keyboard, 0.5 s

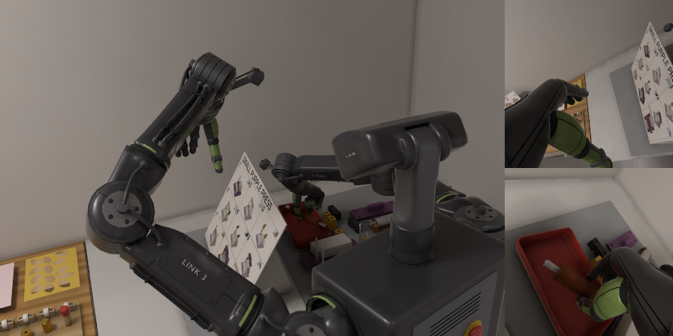R 97 838 1338, -6 100 -5, 72 8 69, 11, tips 16 29 124, 16 65 126, 6 45 62, -10 43 56, -22 42 51. L -133 443 950, 0 100 0, 57 0 -82, 96, tips 15 12 123, 21 -106 124, 4 -106 125, -13 -107 122, -28 -104 102. Base. Camera 912, -3 45 89, 100 8 0

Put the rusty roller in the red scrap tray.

R> f1 w1 e1 x11 L> d1
